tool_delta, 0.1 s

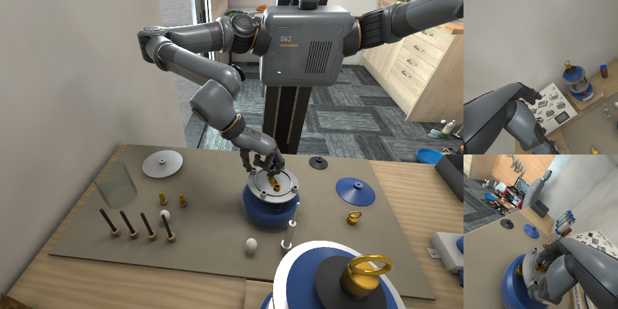R 69 425 427, 7 100 -6, 99 -8 -14, 44, tips 18 17 124, 26 77 125, 6 78 125, -14 43 56. L 322 62 317, 0 100 1, 8 -1 100, 96, tips 17 13 122, 29 -106 123, 6 -107 125, -18 -107 121. Base. Camera 562, -1 66 75, 100 2 0

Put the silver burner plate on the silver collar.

R500500497502501500485t501523495i499488498m500487496r500500500 L499499500500500500500 B500500500
